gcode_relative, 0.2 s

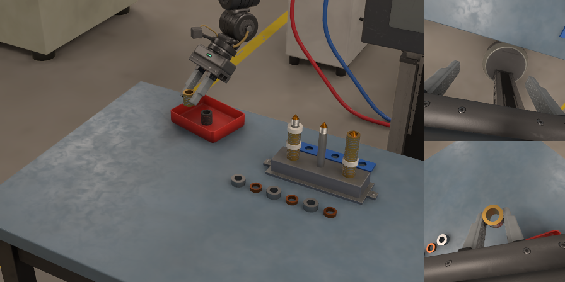R 562 -463 999, 64 -30 -70, -42 -91 0, 29. L 347 214 1117, 0 0 -100, 0 -100 0, 110. Base. Camera 1846 272 1851, -74 -39 -55, -46 89 -1

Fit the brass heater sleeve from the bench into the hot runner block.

T1 G91 G1 X-2.0 Y46.2 Z8.7 A0.2 B0.0 C3.3 S19.6
